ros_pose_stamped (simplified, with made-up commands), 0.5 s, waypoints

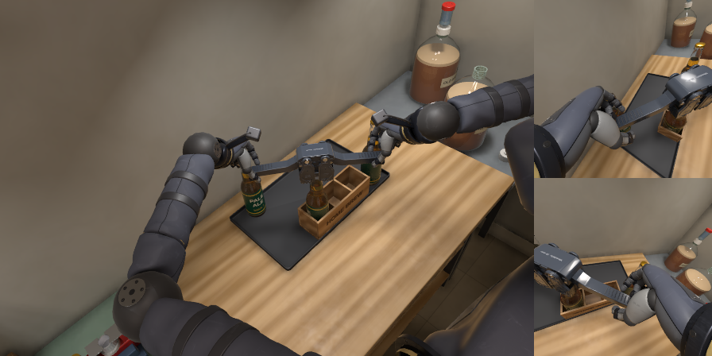R 530 -180 272, 16 30 -94, 89 -46 0, 20, tips 16 22 124, 16 70 125, 6 43 73, -10 40 65, -21 39 59. L 661 72 271, -16 -31 -94, -89 46 0, 28, tips 15 -16 124, 15 -75 125, 6 -44 74, -10 -41 66, -22 -39 59. Camera 50 289 944, 63 -25 -74, -49 -86 -13
right_pose: {position: {x: 0.5299, y: -0.1804, z: 0.2716}, orientation: {x: -0.842, y: -0.512, z: -0.148, w: 0.091}}
right_gripper: {position: 0.0195}
right_thumb: {thumb_x: 0.0158, thumb_y: 0.0219, thumb_z: 0.1238}
right_index: {index_x: 0.0159, index_y: 0.0696, index_z: 0.1247}
right_middle: {middle_x: 0.0064, middle_y: 0.0432, middle_z: 0.0734}
right_ring: {ring_x: -0.0100, ring_y: 0.0403, ring_z: 0.0648}
right_little: {little_x: -0.0211, little_y: 0.0392, little_z: 0.0586}
left_pose: {position: {x: 0.6606, y: 0.0722, z: 0.2712}, orientation: {x: 0.513, y: -0.840, z: 0.091, w: 0.151}}
left_gripper: {position: 0.0277}
left_thumb: {thumb_x: 0.0151, thumb_y: -0.0164, thumb_z: 0.1243}
left_index: {index_x: 0.0151, index_y: -0.0745, index_z: 0.1254}
left_middle: {middle_x: 0.0061, middle_y: -0.0437, middle_z: 0.0738}
left_ring: {ring_x: -0.0102, ring_y: -0.0406, ring_z: 0.0657}
left_little: {little_x: -0.0216, little_y: -0.0392, little_z: 0.0591}

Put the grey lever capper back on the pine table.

right_pose: {position: {x: 0.5302, y: -0.1805, z: 0.2718}, orientation: {x: -0.842, y: -0.511, z: -0.148, w: 0.091}}
right_gripper: {position: 0.0118}
right_thumb: {thumb_x: 0.0151, thumb_y: 0.0285, thumb_z: 0.1246}
right_index: {index_x: 0.0150, index_y: 0.0634, index_z: 0.1256}
right_middle: {middle_x: 0.0064, middle_y: 0.0432, middle_z: 0.0737}
right_ring: {ring_x: -0.0098, ring_y: 0.0403, ring_z: 0.0664}
right_little: {little_x: -0.0211, little_y: 0.0392, little_z: 0.0596}
left_pose: {position: {x: 0.6608, y: 0.0723, z: 0.2714}, orientation: {x: 0.513, y: -0.840, z: 0.091, w: 0.151}}
left_gripper: {position: 0.0149}
left_thumb: {thumb_x: 0.0152, thumb_y: -0.0251, thumb_z: 0.1243}
left_index: {index_x: 0.0153, index_y: -0.0649, index_z: 0.1254}
left_middle: {middle_x: 0.0061, middle_y: -0.0433, middle_z: 0.0730}
left_ring: {ring_x: -0.0102, ring_y: -0.0396, ring_z: 0.0659}
left_little: {little_x: -0.0213, little_y: -0.0392, little_z: 0.0588}
